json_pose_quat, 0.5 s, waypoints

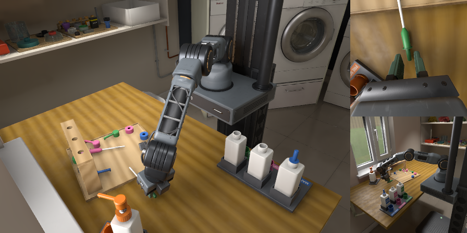R 596 234 46, -1 -34 -94, -100 3 0, 27. Base. Camera 849 693 647, -51 -66 -55, -77 64 -5
{"arm": {"position": [0.596, 0.234, 0.046], "rotation": [0.126, 0.685, -0.707, 0.121], "gripper": 0.027}, "base": [0.000, 0.000, 0.000]}

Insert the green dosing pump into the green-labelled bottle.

{"arm": {"position": [0.596, 0.234, 0.022], "rotation": [0.125, 0.686, -0.707, 0.121], "gripper": 0.021}}
